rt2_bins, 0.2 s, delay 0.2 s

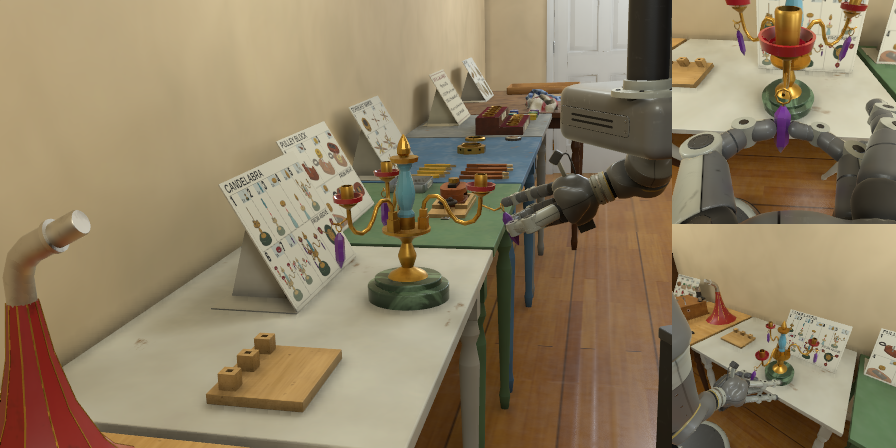R 450 118 959, 44 80 -40, 87 -49 -2, 13, tips 0 -21 158, 30 108 169, 0 15 160, -30 113 167. Base. Camera -1049 804 1374, 95 -21 -24, -23 -97 -5

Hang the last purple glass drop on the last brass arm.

0 130 130 125 128 128 128 254 128 128 128 128 128 128 128 128 128 128 128 128 128 128 128
